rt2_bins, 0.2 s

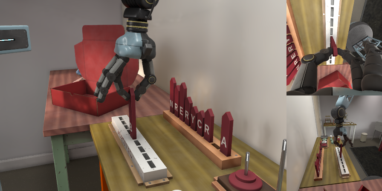R 499 333 175, -8 -9 -99, -63 -77 12, 5, tips 0 -15 175, 30 95 176, 0 14 178, -30 95 176. Base. Camera 933 -273 385, -52 80 -28, 84 54 -3

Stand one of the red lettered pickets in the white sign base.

0 129 128 128 128 128 128 246 128 120 130 128 128 128 128 143 134 128 128 128 128 128 128
